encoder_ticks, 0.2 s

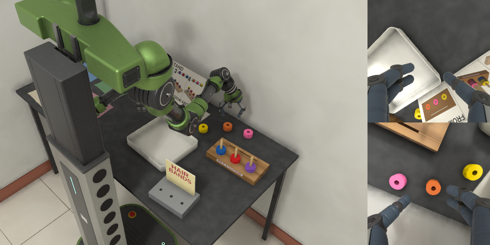R joints -15 28 70 -38 -85 -109, 653 -140 911, 0 0 -100, -54 84 0, 62, tips 0 -40 145, 12 39 147, -12 39 146. L joints -17 -20 132 -34 -91 -125, 360 202 945, 0 0 -100, 71 71 0, 50, tips 0 34 145, 12 -33 146, -12 -33 146. Torso joints 698. Base. Camera -538 -984 2214, 52 51 -69, 70 -71 0
1880,2362,2848,1616,1081,808,62,0,-40,145,12,39,147,-12,39,146,1856,1820,3552,1656,1017,625,50,0,34,145,12,-33,146,-12,-33,146,698,0,0,2048

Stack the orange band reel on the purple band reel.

1859,2401,2724,1607,1138,880,62,0,-40,145,12,39,147,-12,39,146,1856,1820,3553,1656,1017,625,50,0,34,145,12,-33,146,-12,-33,146,698,0,0,2048
